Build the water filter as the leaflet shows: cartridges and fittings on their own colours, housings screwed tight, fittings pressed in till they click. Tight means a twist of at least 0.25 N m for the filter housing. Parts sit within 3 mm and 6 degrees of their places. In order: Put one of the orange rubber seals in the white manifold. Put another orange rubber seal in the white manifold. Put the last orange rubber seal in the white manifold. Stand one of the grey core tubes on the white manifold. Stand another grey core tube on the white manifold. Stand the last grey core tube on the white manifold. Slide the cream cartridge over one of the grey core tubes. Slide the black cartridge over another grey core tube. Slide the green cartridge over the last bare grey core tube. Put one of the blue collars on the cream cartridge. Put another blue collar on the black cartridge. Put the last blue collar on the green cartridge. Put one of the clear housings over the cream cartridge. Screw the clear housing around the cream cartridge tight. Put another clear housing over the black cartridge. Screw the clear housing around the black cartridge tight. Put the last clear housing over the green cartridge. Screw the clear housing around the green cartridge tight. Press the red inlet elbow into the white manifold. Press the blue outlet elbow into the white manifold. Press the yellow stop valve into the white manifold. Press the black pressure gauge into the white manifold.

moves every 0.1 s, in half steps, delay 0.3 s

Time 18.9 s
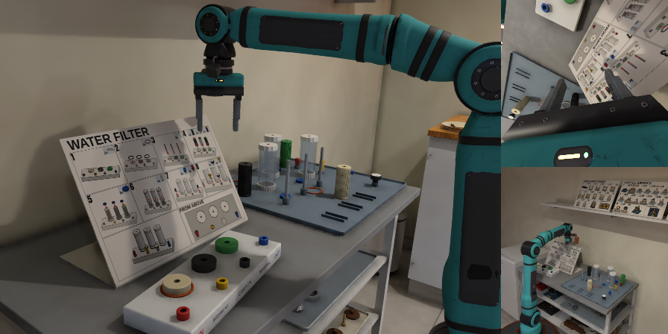C517 R484552502500600499401500483072

R527480657502488499500
R527478657503488501500
R527478659502490499500
R527480659502492499500
R527484657502494499500
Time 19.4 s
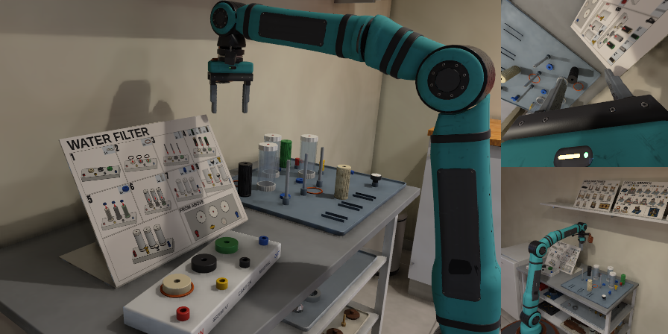C517 R489547538500600500404500473072

R525496654502494499500
R522532633
R518574606
R511618561
R505642526
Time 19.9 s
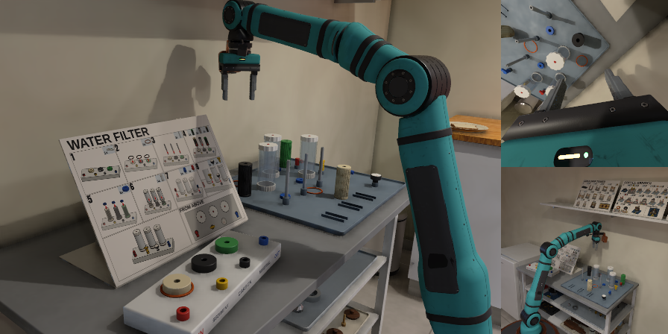C517 R495544574500600500405500467072

R501656502
R499656498
R501646497
R501628497501500502500
R500594496
